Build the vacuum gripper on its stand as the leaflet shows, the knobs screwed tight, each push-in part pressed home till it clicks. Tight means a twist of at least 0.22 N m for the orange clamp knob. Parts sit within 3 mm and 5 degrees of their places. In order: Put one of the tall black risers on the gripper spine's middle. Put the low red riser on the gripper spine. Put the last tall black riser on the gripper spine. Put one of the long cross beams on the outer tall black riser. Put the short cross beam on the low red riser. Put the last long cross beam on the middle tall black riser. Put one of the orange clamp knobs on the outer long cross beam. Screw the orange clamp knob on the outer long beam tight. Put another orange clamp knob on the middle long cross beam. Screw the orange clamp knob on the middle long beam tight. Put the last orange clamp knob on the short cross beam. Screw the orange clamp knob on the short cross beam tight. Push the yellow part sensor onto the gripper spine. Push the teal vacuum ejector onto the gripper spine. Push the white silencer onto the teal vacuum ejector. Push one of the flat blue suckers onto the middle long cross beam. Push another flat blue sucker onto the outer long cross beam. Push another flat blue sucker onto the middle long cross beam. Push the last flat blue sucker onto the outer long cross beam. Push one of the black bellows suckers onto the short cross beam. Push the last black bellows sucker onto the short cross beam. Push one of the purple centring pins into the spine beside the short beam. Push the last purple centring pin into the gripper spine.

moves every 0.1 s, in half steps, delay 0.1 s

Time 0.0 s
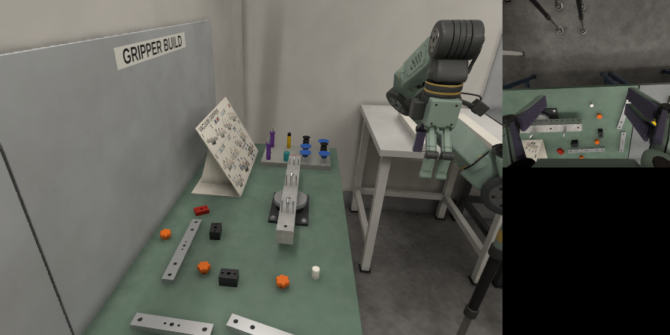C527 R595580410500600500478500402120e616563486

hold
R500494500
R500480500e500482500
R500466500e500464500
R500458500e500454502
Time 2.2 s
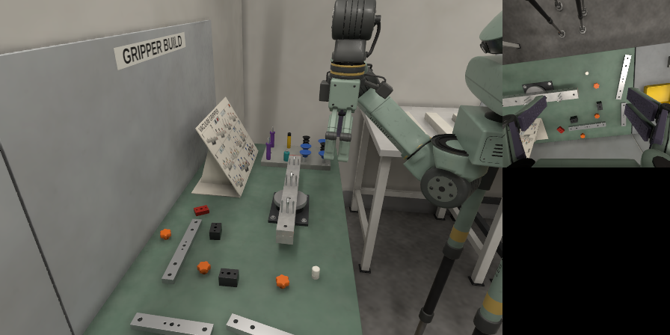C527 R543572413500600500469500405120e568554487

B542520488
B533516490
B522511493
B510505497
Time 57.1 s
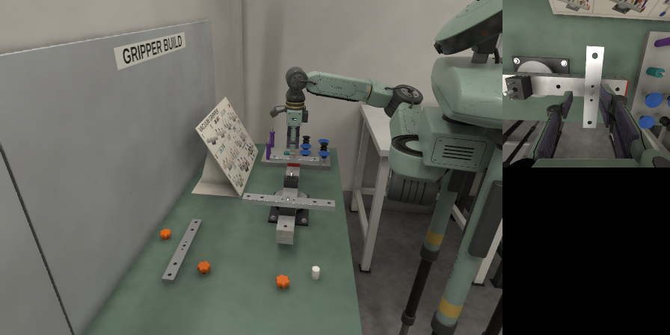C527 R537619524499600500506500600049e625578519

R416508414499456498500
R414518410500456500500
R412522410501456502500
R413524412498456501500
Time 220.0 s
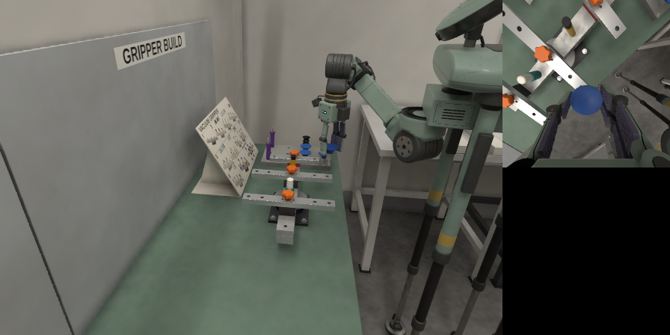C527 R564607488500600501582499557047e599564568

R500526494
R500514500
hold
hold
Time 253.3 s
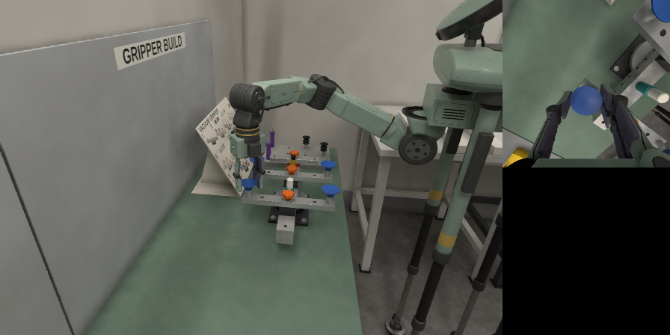C527 R501618457499600500589501546047e559570525

R500526500
hold
R502516499
R501508497
R501502497
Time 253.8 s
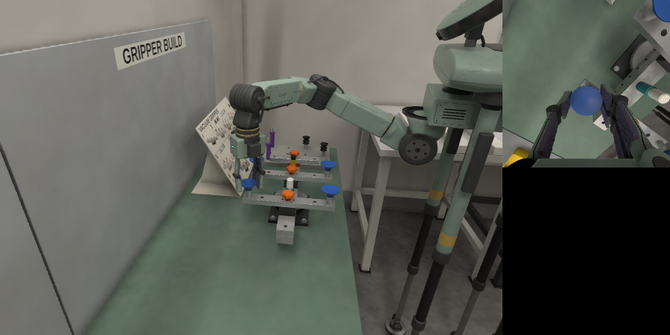C527 R501618457500600500589500546047e559570525

R502496499
R502494499
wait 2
R501494497500498500515
hold
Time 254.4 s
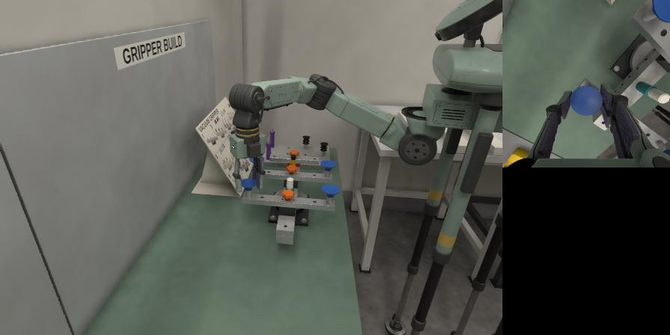C527 R501618457500600500589500546047e559570525

hold
hold
hold
hold
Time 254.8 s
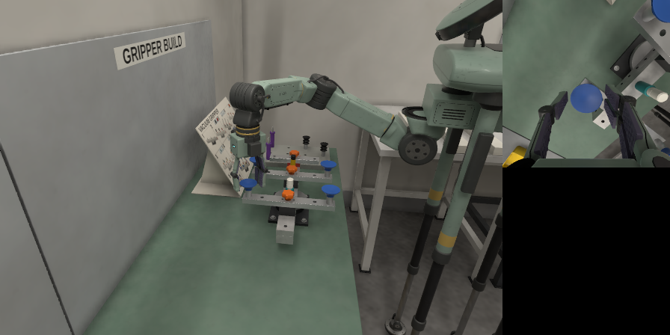C527 R501617456500600500588500547062e559569524

R501492502
R501478502
R502458506
R509440512
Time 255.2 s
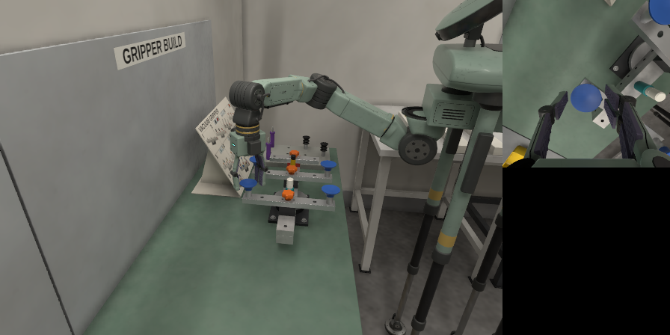C527 R501615457500600500588500547062e559569524

R522440537500502500491e520478525
R542458568
R555484593500502500500e547494594
R563502605499504498500e548518610
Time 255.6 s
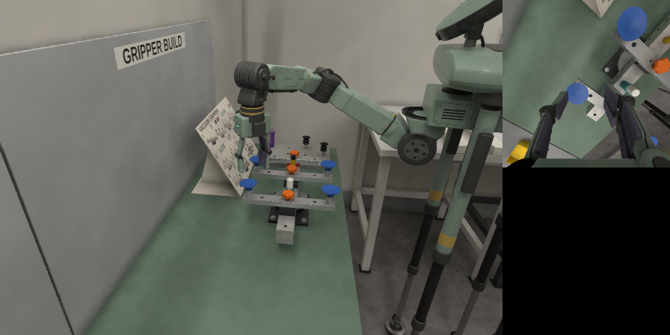C527 R505604464500600500589500546058e564564530

R564512607e552528609
R565518610501504497500e564526607
R567520610
R570520611501504497500
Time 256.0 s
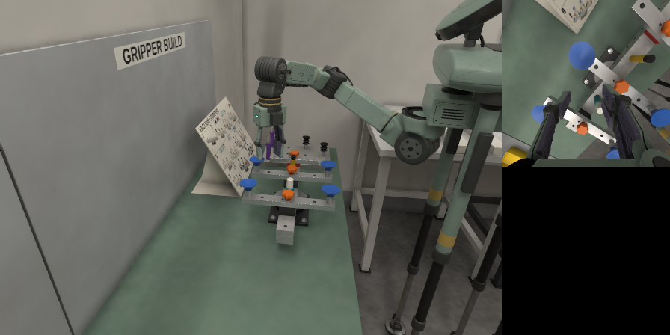C527 R520606488499600500590501544053e580569557

R568520612
R567518610499502498500e602512576
R567518610499502498500e605516568
R567518610501504497500e603524561
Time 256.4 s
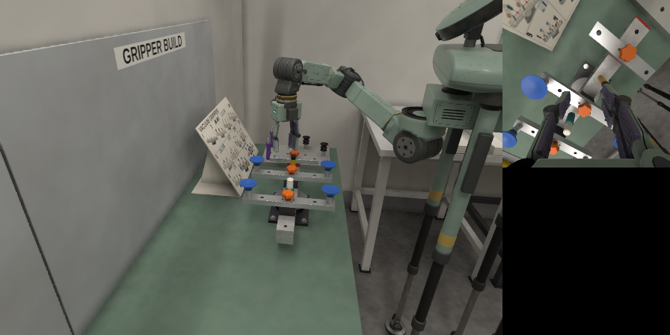C527 R534610511499600499591501542053e601572573

R565518608e601534555
R567520610501502497500e610526545
R567518608499502498500e618512532
R567518608502504499500e626496518
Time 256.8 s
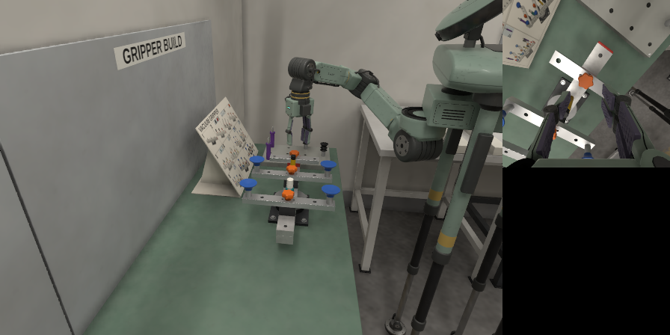C527 R548614533500600500591501540053e623577583

R567518610502504499500e619506512
R567518608e614506504
R564520607499504498500e606502494
R564520607e595510491
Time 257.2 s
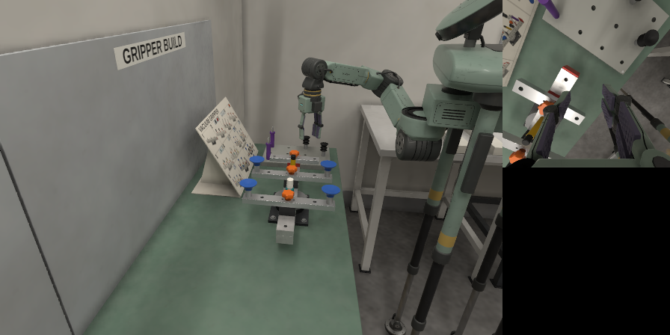C527 R562617555500600500592501538053e648578584

R565524608e595506485
R565528608502502499500e589504481
R561534599502504499500e572512482
R555538587
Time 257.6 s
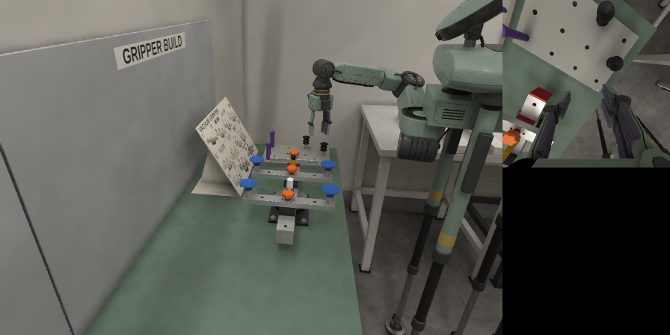C527 R575622577500600500593500536053e665580580

R542546568
R526550544502502499500
R512546521
R503534508
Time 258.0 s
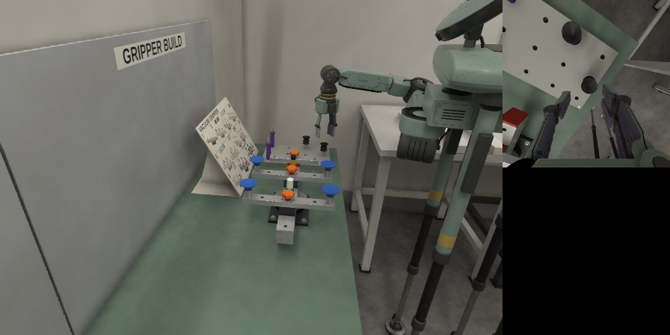C527 R583632589500600499594500535053e672587580

R501518502
hold
hold
hold
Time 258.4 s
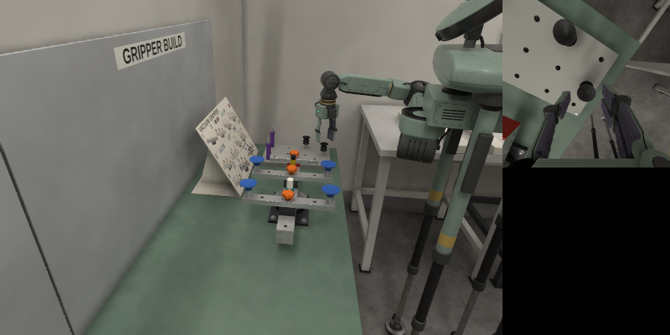C527 R583635590500600500594500535053e672588580

R499514498
R499528498
R502542499
R502544499
R500536500
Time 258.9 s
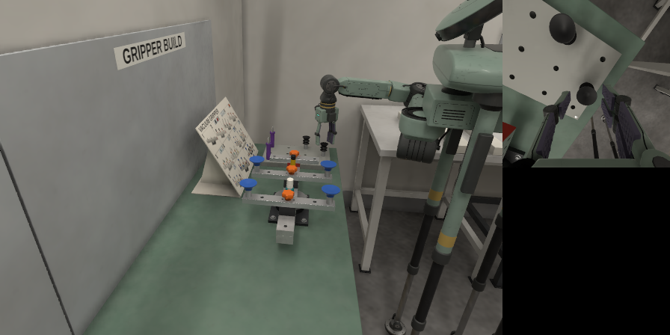C527 R583642590500600500594500535053e673591580

R500524500
R500512500
R500504500
hold
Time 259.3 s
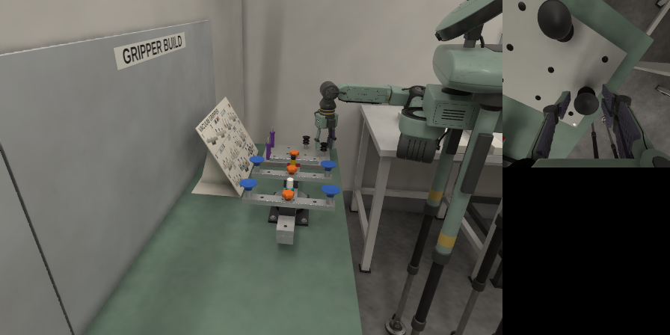C527 R583646590500600500594500535053e673593580

R500500500500500500469
hold
hold
hold
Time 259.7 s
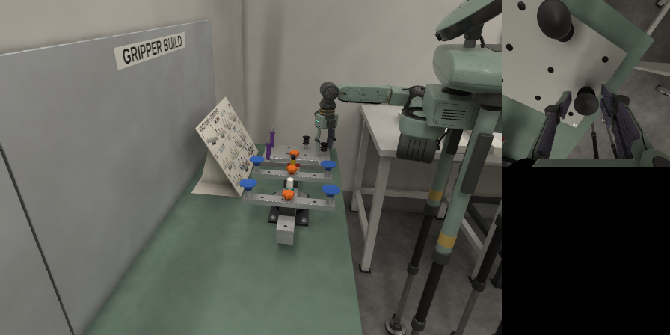C527 R583646590500600500594500535043e673593580

hold
hold
hold
hold
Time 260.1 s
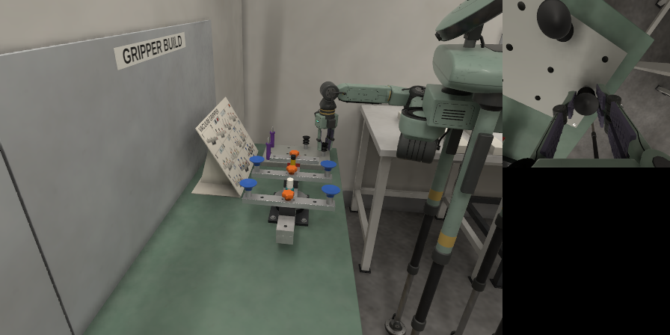C527 R583646590500600500594500535033e673593580

hold
hold
R500490500
R500480500
R500470500
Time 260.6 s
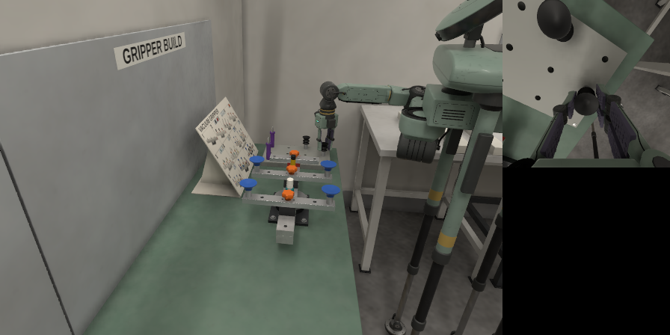C527 R583645590500600500594500535032e673592580

R499460496
R492444477500498500500
R484428455
R474422429500496500500
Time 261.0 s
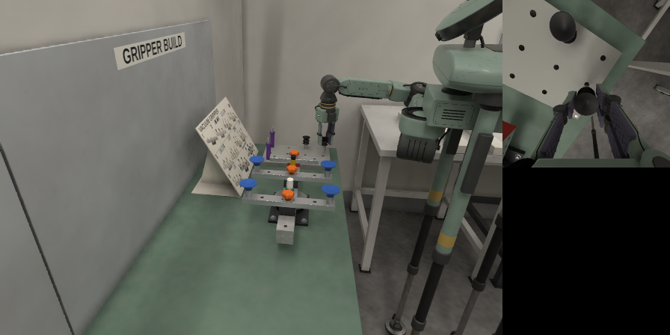C527 R583637588500600500594500535032e672588580

R467426410500494500500
R463434398497494499500e452454502
R463440392497494499500e446456503
R460444389498492501500
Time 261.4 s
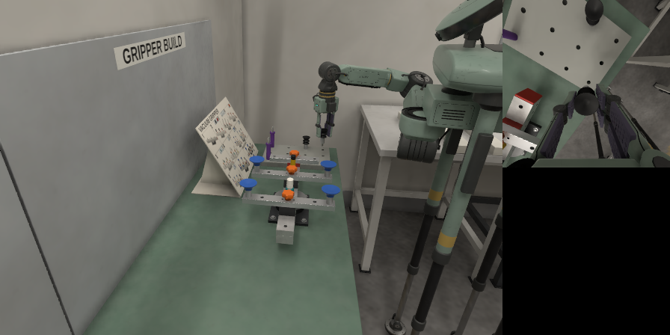C527 R575620568500600500592500539032e662575580

R460448389498492501500
R459452385498494501500e417472505
R462460388498494501500e408484505
R465474398498494501500e416478496
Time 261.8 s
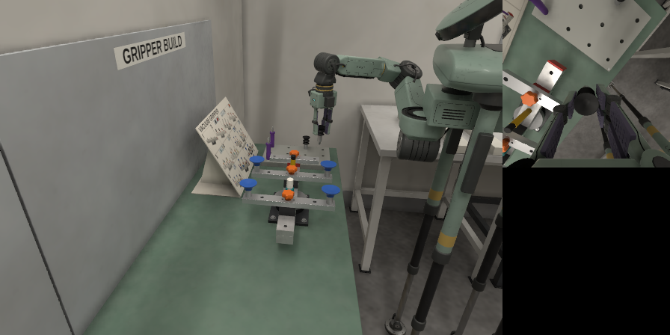C527 R567610545500600501590500543032e646568580

R468488412497494499500e430472489
R477510436e441500500
R485528459498498501500e451528511
R494532483e473534514
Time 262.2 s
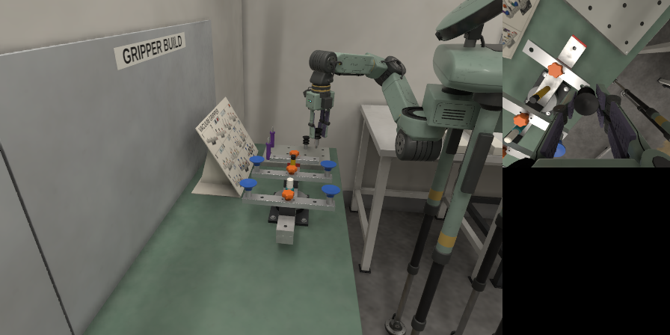C527 R562609529500600500589499546032e633567580

R498526494
R500514500
hold
hold
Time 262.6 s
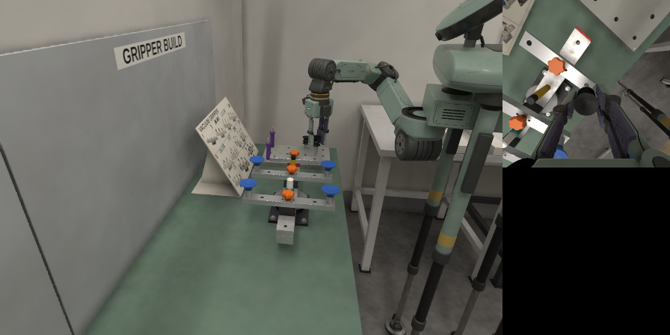C527 R561614527500600500589500546032e632570581

hold
R500506500
R500514500
R500518500
R500520500
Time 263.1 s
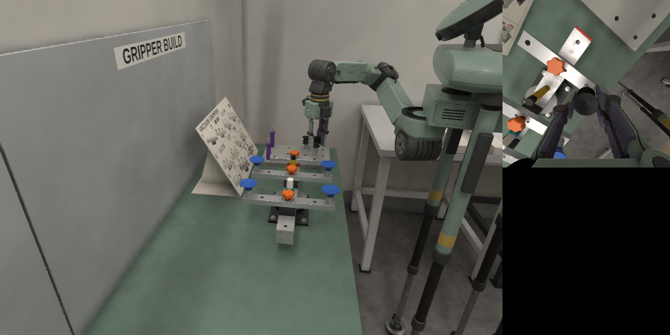C527 R561615527500600500589500546032e632571581

R500520500
R502520499
R499520498
R499520498
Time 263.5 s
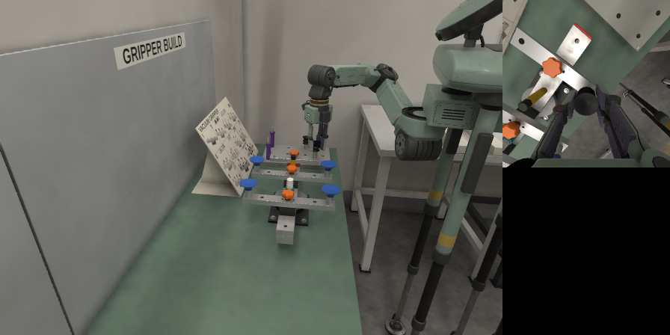C527 R561620527500600500589500546032e632572582

R500520500
R500526500500498500500
hold
hold
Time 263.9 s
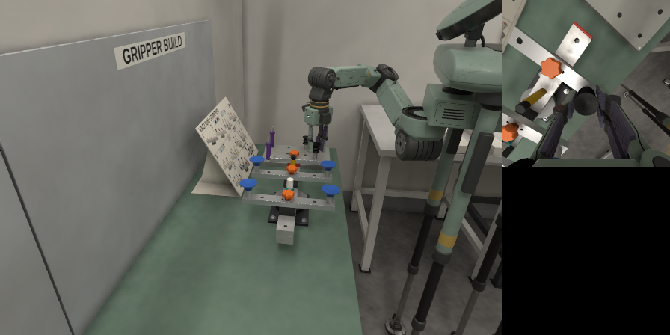C527 R561620527499600500589501546032e632572582

R500516500
R500508500
R500500500
R500496500
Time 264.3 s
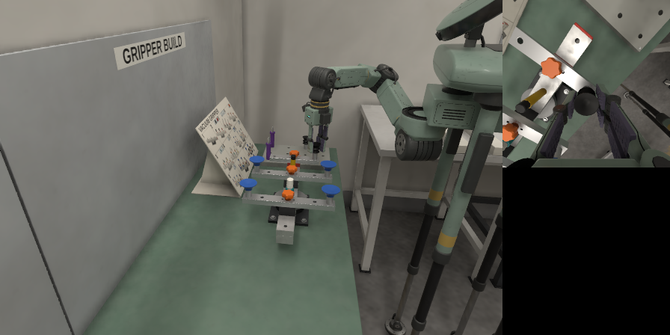C527 R561620527499600500588501547032e633572582

R500494500
hold
hold
R500494500499500498515
hold
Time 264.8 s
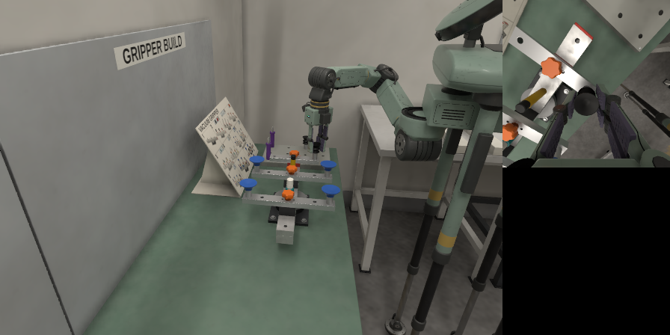C527 R561620527499600500588501547033e633572582

hold
hold
hold
hold
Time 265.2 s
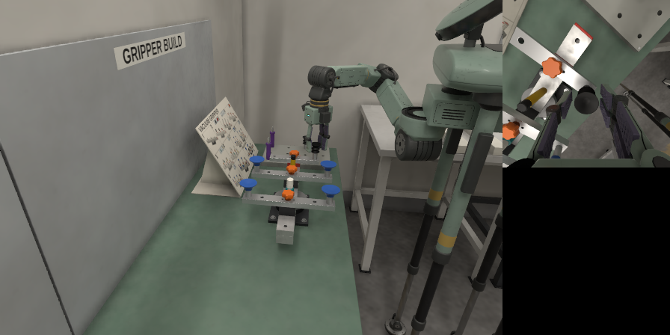C527 R561619527500600500588500547048e632572582

R502492499
R500478500
R501456502
R499436504
R503434525502500499506
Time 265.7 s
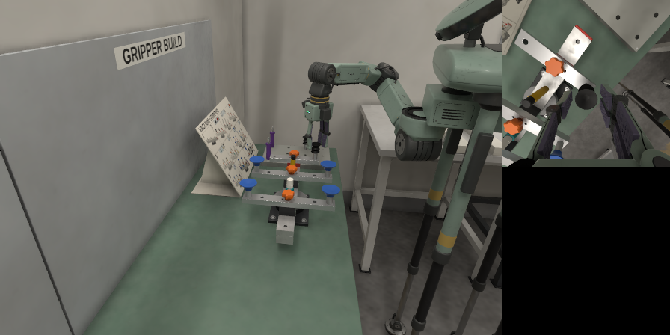C527 R561613528500600500588500547047e633569580

R503452556e520504503
R506480587
R505506609
R507522621e558526509
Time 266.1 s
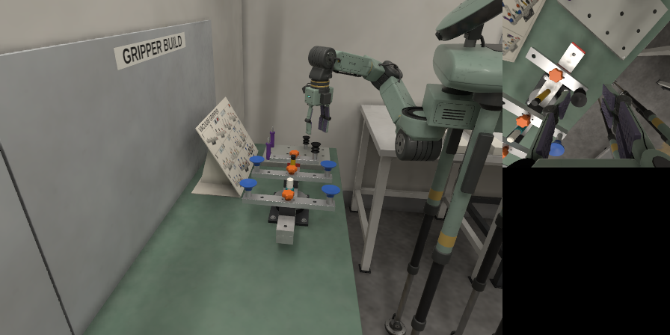C527 R562605541500600500588500547053e639572582

R506530623e558514502
R507532625e548520504
R508534623e539516501
R509538624e537508497
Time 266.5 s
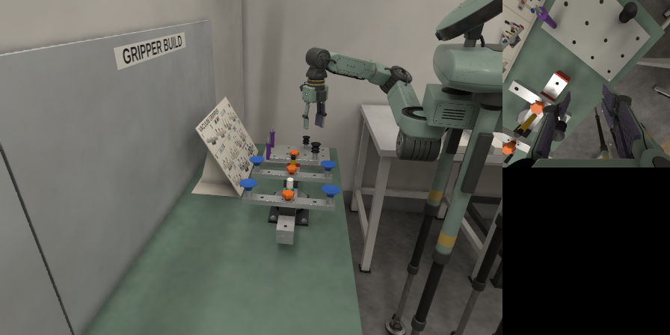C527 R563610562500600500588500547053e647575583

R507536621e525510499
R505540621e513522506
R505546621
R506550611
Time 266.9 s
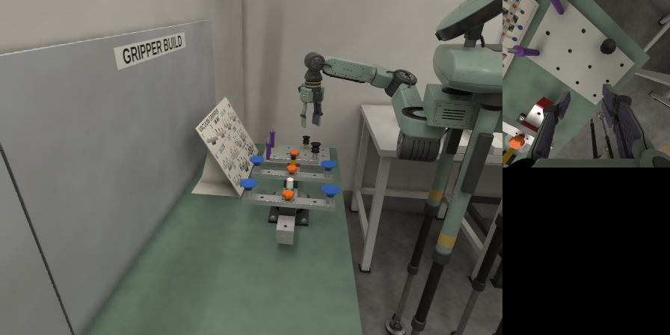C527 R565619591500600499588500547053e652580584

R507552595
R505554573
R502554546
R500548523
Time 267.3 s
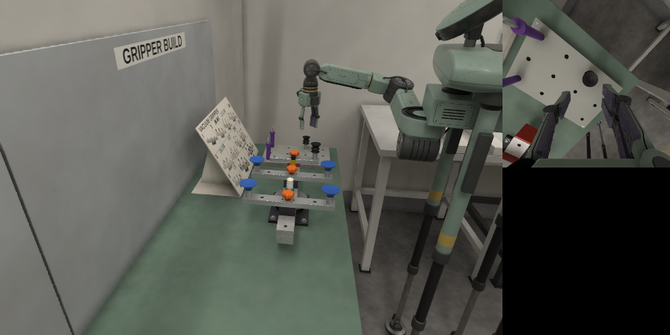C527 R566628607500600499588500547053e652585585

R499536509
R499520503
hold
hold
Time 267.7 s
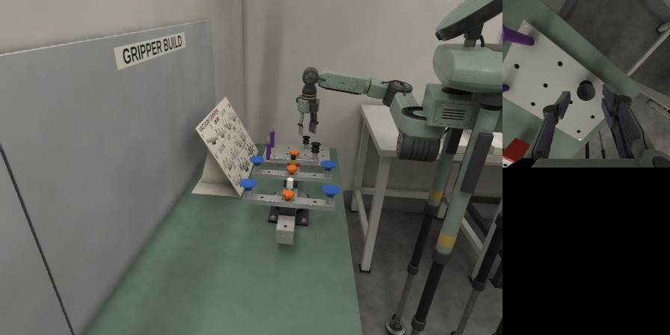C527 R566635610500600500588500547053e652589586

R499500498
hold
hold
hold
R500514500
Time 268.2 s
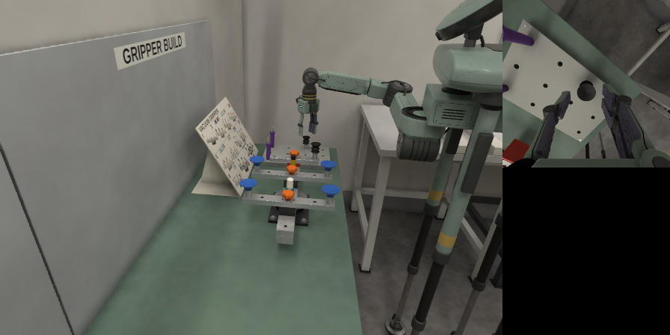C527 R566635610500600500588500547053e652589586

R499528498
R499542498
R500546500
R501536502
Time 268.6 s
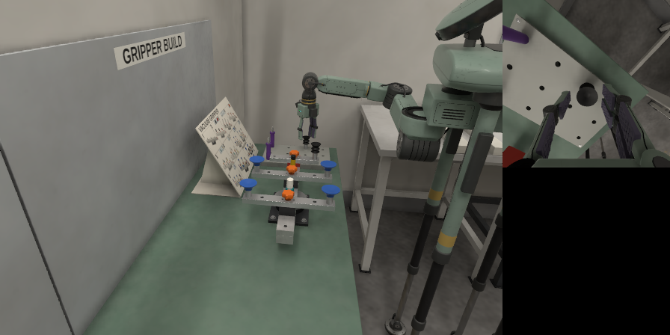C527 R566643610500600500588500547053e653592586

R500526500
hold
R500504500
hold
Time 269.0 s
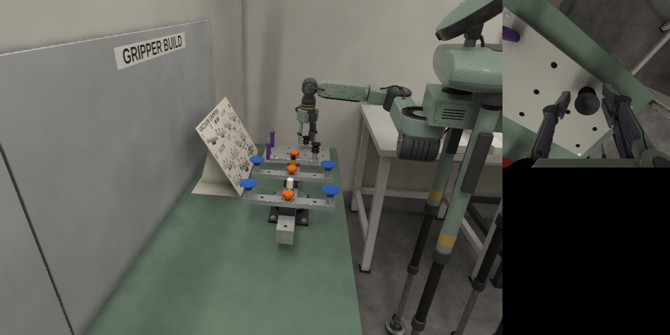C527 R566646610500600500588500547053e653594587

R500500500498500501468
hold
hold
hold
hold
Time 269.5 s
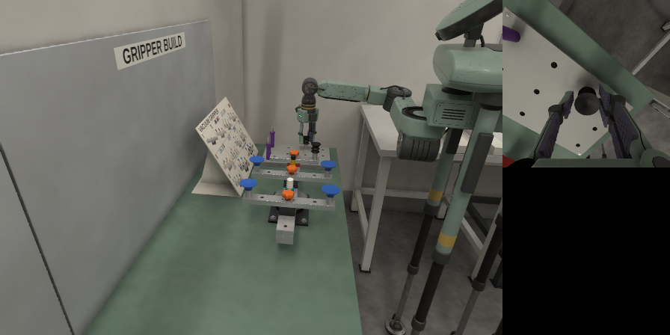C527 R566646610500600500588500547034e653594587

hold
hold
hold
hold
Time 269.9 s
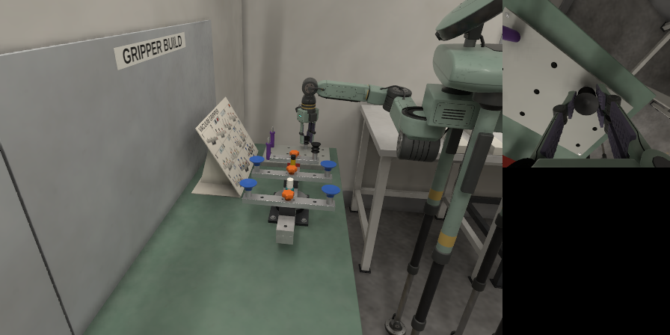C527 R566646610500600500588500547032e653594587

hold
R500490500
R500478500
R500466500
R496458495
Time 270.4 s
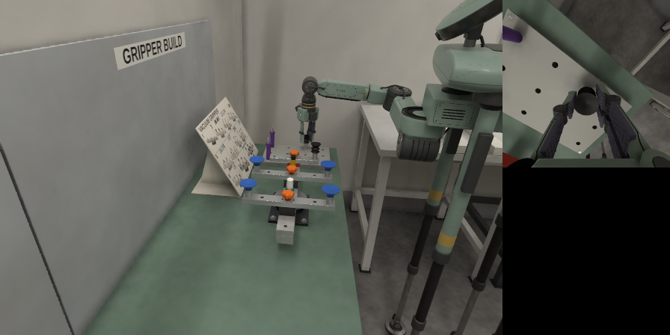C527 R566644610500600500588500547032e653593586

R483442472
R470430447502498499500
R456428420502496499500
R448434404499496498500
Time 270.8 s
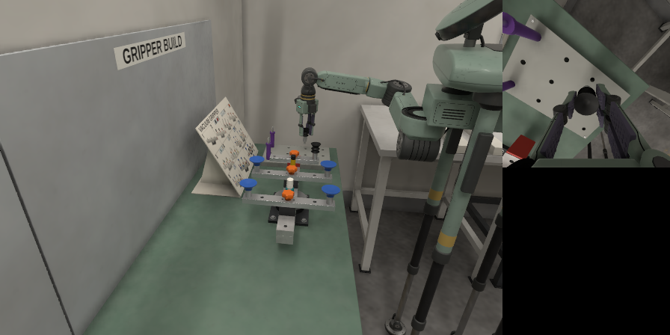C527 R563633605500600500588500547032e651587586

R442442393497494499500
R440448392498494501500e440470494
R439454390498494501500e435472491
R438456388500494500500e429470487
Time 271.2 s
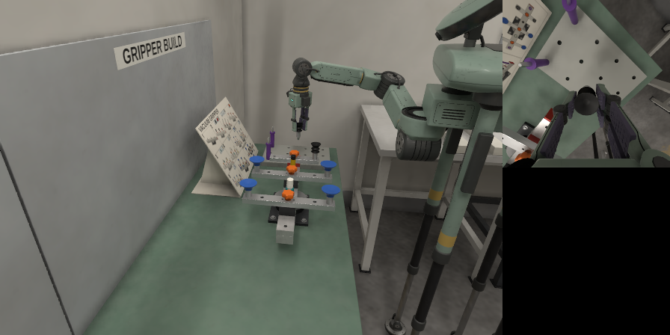C527 R550619581500600500586500551032e637577584

R438458388500494500500
R439460390
R439464390498496501500
R438468388498494501500
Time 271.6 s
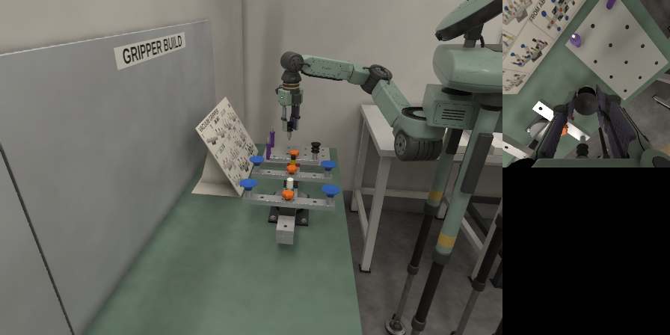C527 R539612561500600501584499554032e624572581

R443480395498494501500
R450492408498496501500
R462514431498496501500
R476530456
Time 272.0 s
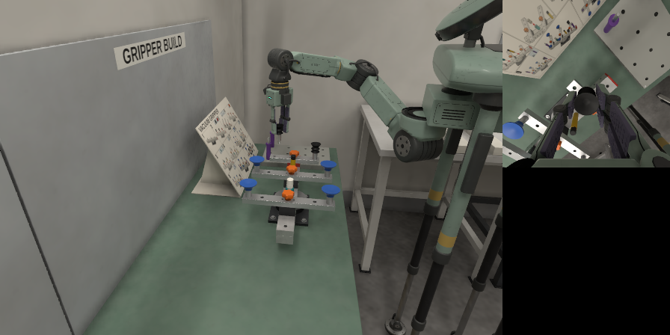C527 R527607539501600500582499557032e608566574

R489534481
R498526494
R502514499501500502500
R501504502
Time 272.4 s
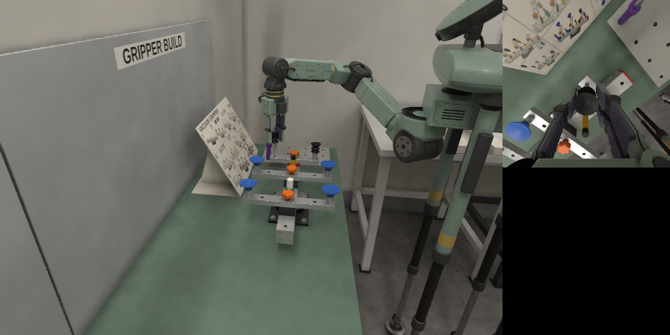C527 R524613533501600500582500558032e603568573

hold
hold
hold
R500506500
R500514500
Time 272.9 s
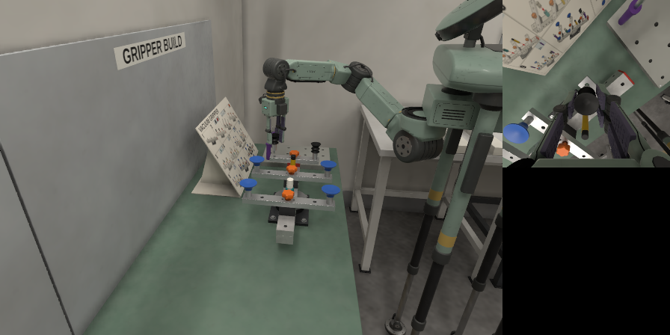C527 R524614533500600500582500558032e604568573

R501520502
R501522502
R500520500
R500520500
